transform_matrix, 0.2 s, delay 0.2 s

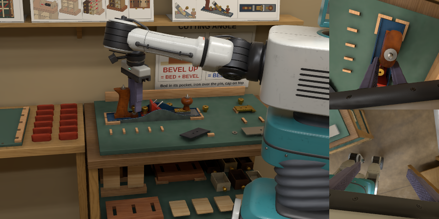R 269 -200 302, 0 0 -100, 0 -100 0, 128. L 292 602 65, -1 0 -100, 63 77 -1, 27. Base. Camera -977 162 682, 88 23 -42, 27 -96 4
right matrix: 1.000 0.000 0.000 0.269 0.000 -1.000 0.000 -0.200 0.000 0.000 -1.000 0.302; gripper: 0.128
left matrix: -0.773 0.634 -0.007 0.292 0.634 0.773 -0.004 0.602 0.003 -0.007 -1.000 0.065; gripper: 0.027
base: 0.000 0.000 0.000

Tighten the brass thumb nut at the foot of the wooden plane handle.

left matrix: -0.410 0.912 0.000 0.290 0.912 0.410 -0.002 0.600 -0.002 -0.001 -1.000 0.065; gripper: 0.017
